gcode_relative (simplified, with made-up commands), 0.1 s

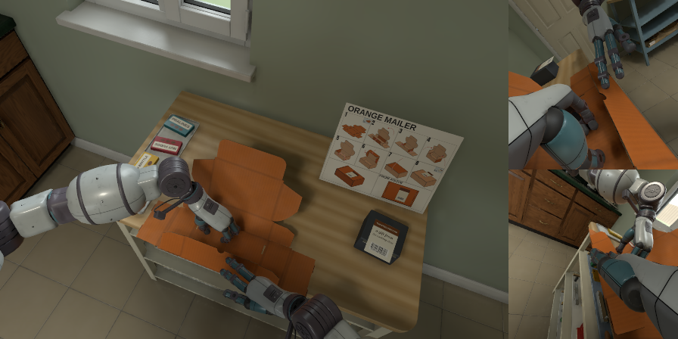R 468 -136 833, 5 11 -99, 41 90 12, 36, tips 73 128 91, 38 177 120, 4 191 124. L 612 49 843, 1 0 -100, -1 100 0, 37, tips 21 -30 153, 30 -87 154, 6 -87 154. Base. Camera 224 -156 1823, 55 15 -82, 34 -94 6

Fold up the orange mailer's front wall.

T1 G91 G1 X-15.2 Y0.9 Z-3.4 A0.4 B-0.2 C-0.4 S34.0
T1 M100 (middle) 0.2 -0.8 1.3
T2 G91 G1 X0.0 Y0.0 Z0.0 A0.0 B0.0 C0.0 S36.3
